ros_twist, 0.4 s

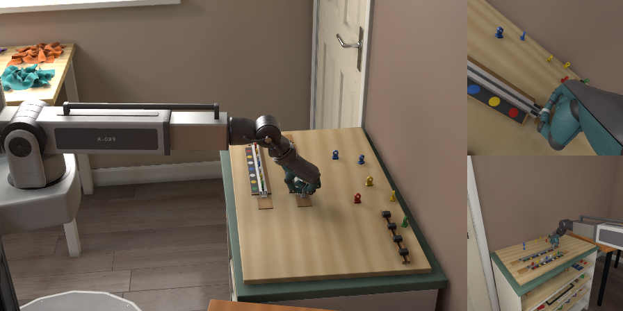R 726 -182 807, -7 4 -100, 95 -31 -8, 0, tips 17 41 103, 20 54 103, 7 33 71, -8 28 65, -17 31 56. Base. Camera 150 -1560 1793, 23 84 -50, 96 -29 -3

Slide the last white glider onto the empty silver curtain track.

twist: {linear: {x: 0.013, y: 0.052, z: 0.000}, angular: {x: 0.00, y: 0.00, z: 0.00}}
gripper: {position: 0.000}
thumb: {thumb_x: 0.000, thumb_y: 0.000, thumb_z: 0.000}
index: {index_x: 0.000, index_y: 0.000, index_z: 0.000}
middle: {middle_x: 0.000, middle_y: 0.000, middle_z: 0.000}
ring: {ring_x: 0.000, ring_y: 0.000, ring_z: 0.000}
little: {little_x: 0.000, little_y: 0.000, little_z: 0.000}
cmd_vel: {linear: {x: 0.000, y: 0.000}, angular: {z: 0.000}}
